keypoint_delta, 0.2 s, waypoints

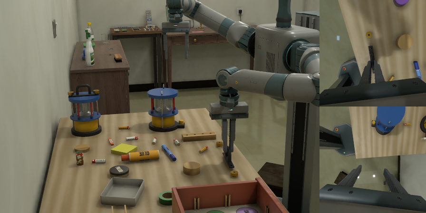R 69 420 2175, 0 100 0, -100 0 9, 85. L 228 631 1516, 0 100 0, -100 0 -6, 10. Base. Camera 688, -1 30 96, 100 3 0

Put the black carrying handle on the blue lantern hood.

R500500500 L500444500511500501490500500
